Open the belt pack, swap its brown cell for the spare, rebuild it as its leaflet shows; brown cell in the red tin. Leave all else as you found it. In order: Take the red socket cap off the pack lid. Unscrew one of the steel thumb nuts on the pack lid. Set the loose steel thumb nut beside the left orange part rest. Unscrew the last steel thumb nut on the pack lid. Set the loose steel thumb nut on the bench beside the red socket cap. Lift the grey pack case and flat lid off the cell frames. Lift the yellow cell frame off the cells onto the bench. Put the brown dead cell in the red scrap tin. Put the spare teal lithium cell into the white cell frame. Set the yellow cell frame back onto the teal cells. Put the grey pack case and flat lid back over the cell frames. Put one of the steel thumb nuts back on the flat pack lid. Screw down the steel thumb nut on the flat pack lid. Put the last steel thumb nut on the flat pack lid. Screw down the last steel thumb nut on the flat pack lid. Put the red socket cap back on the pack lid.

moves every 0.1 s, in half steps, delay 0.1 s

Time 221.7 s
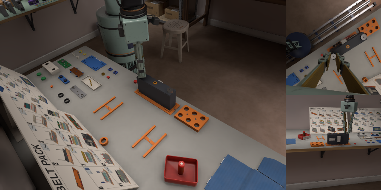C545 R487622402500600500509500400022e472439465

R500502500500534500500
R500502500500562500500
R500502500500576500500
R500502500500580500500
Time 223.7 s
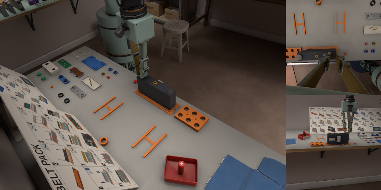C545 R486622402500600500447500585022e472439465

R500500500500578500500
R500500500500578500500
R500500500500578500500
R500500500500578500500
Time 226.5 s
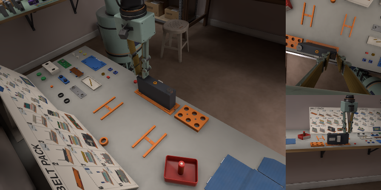C545 R486622402500600500412500548031e472439465

R500500500500422500500
R500500500500420500500
R500500500500420500500
R500500500500422500500
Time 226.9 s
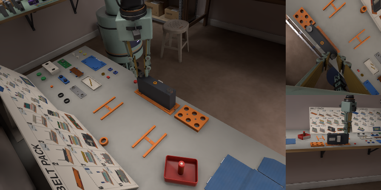C545 R486622402500600500400500496031e472439465

R500500500500422500500
R500500500500422500500
R500500500500420500500
R500500500500420500500
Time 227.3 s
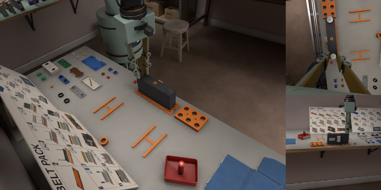C545 R486622402500600500425500434031e472439465

R500500500500422500500
R500500500500422500500
R500500500500420500500
R500500500500420500500
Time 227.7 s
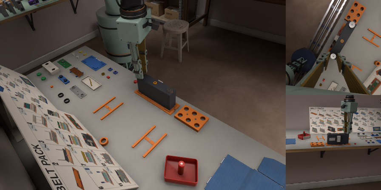C545 R486622402500600500469500405031e472439465

R500500500500422500500
R500500500500422500500
R500500500500422500500
R500500500500420500500
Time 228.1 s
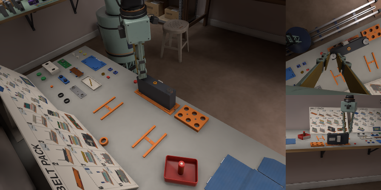C545 R486622402500600500530500405031e472439465

R500500500500420500500
R500500500500422500500
R500500500500422500500
R500500500500424500500
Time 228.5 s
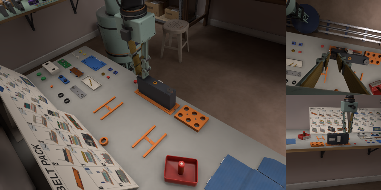C545 R486622402500600500584500446031e472439465

R500500500500442500500
R500500500500462500500
R500500500500482500500
hold
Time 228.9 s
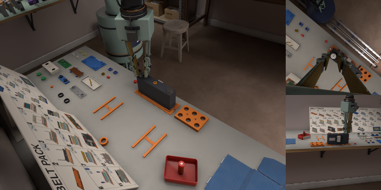C545 R486622402500600500598500482031e472439465

hold
R500500500500500500486
hold
hold
hold
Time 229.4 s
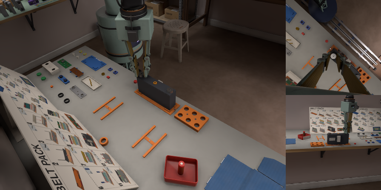C545 R486622402500600500599500483023e472439465

hold
hold
R500500500500500500493
R500500500500500500504
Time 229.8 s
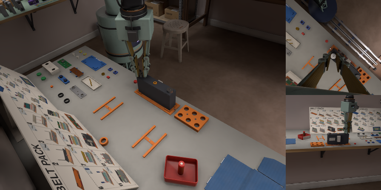C545 R486622402500600500599500483022e472439465

hold
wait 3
R500500500500534500500
R500500500500570500500
R500500500500580500500
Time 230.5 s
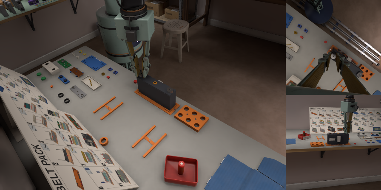C545 R486622402500600500591500458022e472439465

R500500500500578500500
R500500500500578500500
R500500500498580500500
R500500500498580500500
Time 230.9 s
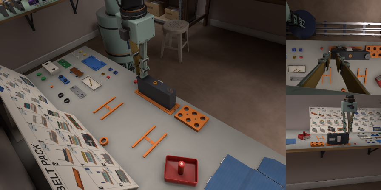C545 R486622402500600500550500413022e472439465

R500500500500578500500
R500500500500578500500
R500500500500580500500
R500500500500580500500
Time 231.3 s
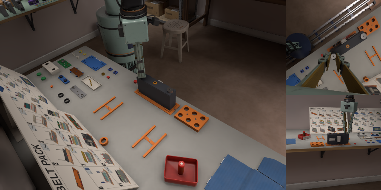C545 R486622402500600500491500400022e472439465

R500500500500578500500
R500500500498578500500
R500500500500580500500
R500500498500580500500
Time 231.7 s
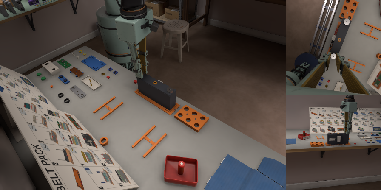C545 R486622402500600500435500424022e472439465

R500500498500578500500
R500500500498578500500
R500500500498580500500
R500500500500580500500
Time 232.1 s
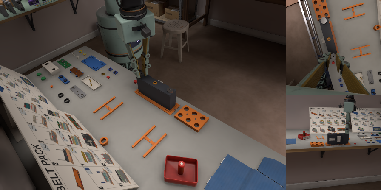C545 R486622402500600500405500468022e472439465

R500500500500578500500
R500500500500578500500
R500500500500580500500
R500500500500580500500
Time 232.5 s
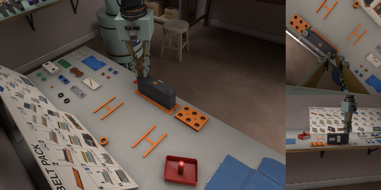C545 R486622402500600500407500536022e472439465

R500500500500578500500
R500500500500578500500
R500500500500580500500
R500500500500580500500
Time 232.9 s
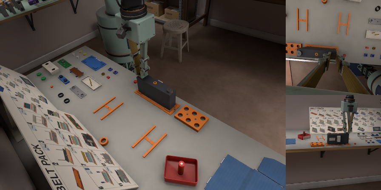C545 R486622402500600500444500583022e472439465

R500498500500580500500
R500498500500580500500
R500498500500578500500
R500498500500578500500
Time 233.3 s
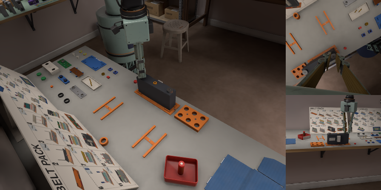C545 R486622402500600500502500600022e472439465

R500498500500580500500
R500498500500580500500
R500498500500578500500
R500498500500576500500
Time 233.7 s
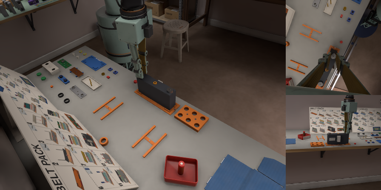C545 R486622402500600500553500585022e472439465

R500498500500560500500
R500498500500536500510
R500498500500518500509
hold
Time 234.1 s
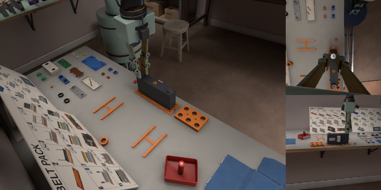C545 R486622402500600500582500557032e472439465

hold
R500502500500494500500
R500500500500468500500
R500500500500438500500
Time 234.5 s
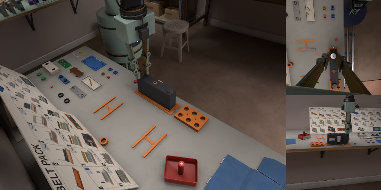C545 R486622402500600500579500561031e472439465

R500500500500424500500
R500500500500420500500
R500500500500420500500
R500500502500420500500
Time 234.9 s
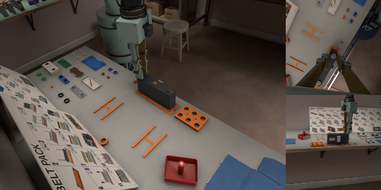C545 R486622402500600500525500597031e472439465

R500500500500422500500
R500500500500422500500
R500500500500420500500
R500500500500420500500
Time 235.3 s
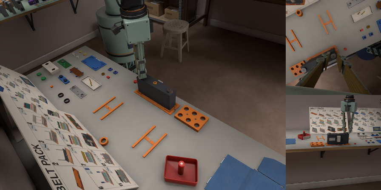C545 R486622402500600500472500596031e472439465

R500500500500422500500
R500500500500422500500
R500500500500420500500
R500500500500420500500
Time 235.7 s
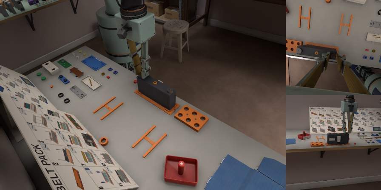C545 R486622402500600500417500556031e472439465

R500500500500422500500
R500500500500422500500
R500500500500422500500
R500500500500420500500
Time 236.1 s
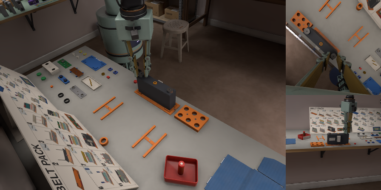C545 R486622402500600500400500506031e472439465

R500500500500420500500
R500500498500422500500
R500500498500422500500
R500500500500420500500
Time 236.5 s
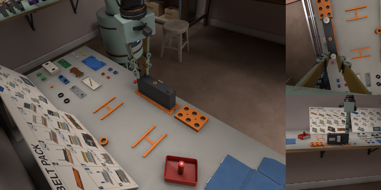C545 R486622402500600500419500441031e472439465

R500500502500420500500
R500500500500422500500
R500500500500422500500
R500500500500422500500
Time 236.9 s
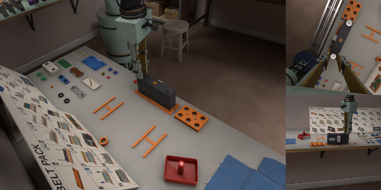C545 R486622402500600500461500408031e472439465

R500500500500420500500
R500500500500420500500
R500500500500422500500
R500500500500422500500
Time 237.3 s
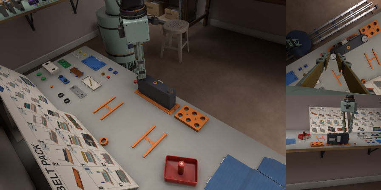C545 R486622402500600500529500404031e472439465

R500500500500420500500
R500500500500420500500
R500500500500422500500
R500500500500422500500
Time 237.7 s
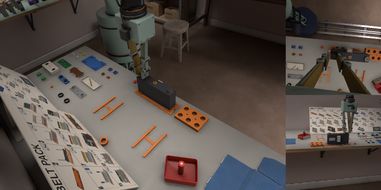C545 R486622402500600500574500433031e472439465

R500500500500422500500
R500500500500440500500
R500500500500462500500
R500500500500480500500
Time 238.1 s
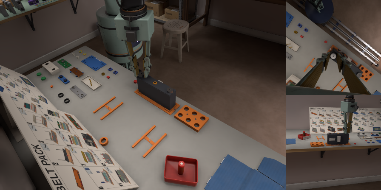C545 R486622402500600500598500480031e472439465

hold
hold
R500500500500502500486
hold
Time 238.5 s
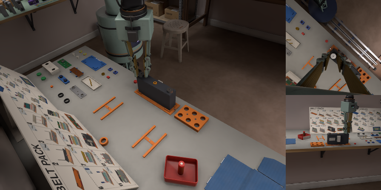C545 R486622402500600500598500483031e472439465

hold
hold
hold
hold
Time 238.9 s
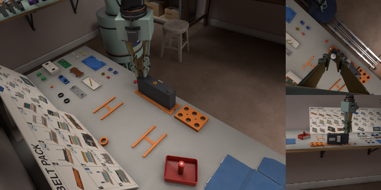C545 R486622402500600500598500482022e472439465

R500500500500500500493
R500500500500500500504
hold
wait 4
R500500500500534500500
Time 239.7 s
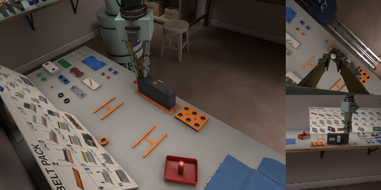C545 R486622402500600500598500482022e472439465

R500500500500568500500
R500500500500578500500
R500500500500578500500
R500500500500580500500
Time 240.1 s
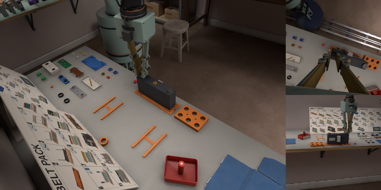C545 R486622402500600500574500433022e472439465

R500500500498580500500
R500500500498580500500
R500500500500578500500
R500500500500578500500
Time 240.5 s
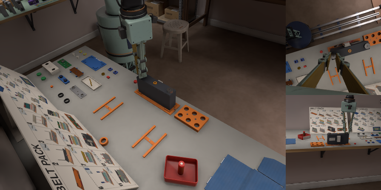C545 R486622402500600500529500404022e472439465

R500500500500580500500
R500500500500580500500
R500500500500578500500
R500500500500578500500
